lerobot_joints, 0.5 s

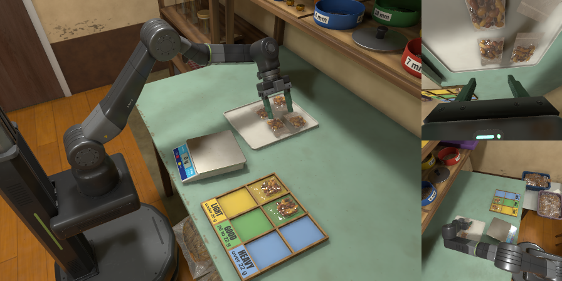R joints -2 54 51 -35 79 100, 727 -160 84, 0 -57 -82, 100 0 0, 72. Torso joints 302. Base. Camera 161 -865 781, 28 68 -68, 90 -42 -5
{"j1.pos": -1.7, "j2.pos": 54.1, "j3.pos": 50.9, "j4.pos": -35.4, "j5.pos": 78.5, "j6.pos": 100.1, "grip.pos": 66, "t1.pos": 302.0, "forward.pos": 0.0, "left.pos": 0.0, "turn_left.pos": 0.0}

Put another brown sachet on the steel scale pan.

{"j1.pos": -4.9, "j2.pos": 56.9, "j3.pos": 47.2, "j4.pos": -34.5, "j5.pos": 83.2, "j6.pos": 105.2, "grip.pos": 66, "t1.pos": 302.0, "forward.pos": 0.0, "left.pos": 0.1, "turn_left.pos": 0.0}
